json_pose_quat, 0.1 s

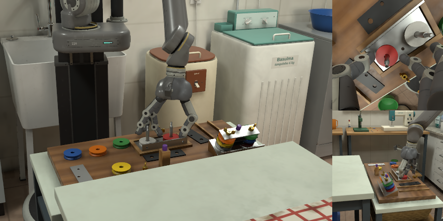R 590 240 860, 18 -10 -98, -49 -87 -1, 52, tips 0 -39 176, 30 95 176, 0 36 178, -30 94 176. Camera 1827 -81 1439, -90 22 -37, 23 97 3
{"arm": {"position": [0.590, 0.240, 0.860], "rotation": [0.023, 0.962, -0.252, 0.101], "gripper": 0.052, "thumb": [0.000, -0.039, 0.176], "index": [0.030, 0.095, 0.176], "middle": [0.000, 0.036, 0.178], "ring": [-0.030, 0.094, 0.176]}}

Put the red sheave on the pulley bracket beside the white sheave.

{"arm": {"gripper": 0.054, "thumb": [0.000, -0.040, 0.176], "index": [0.030, 0.112, 0.167], "middle": [0.000, 0.038, 0.178], "ring": [-0.030, 0.112, 0.167]}}
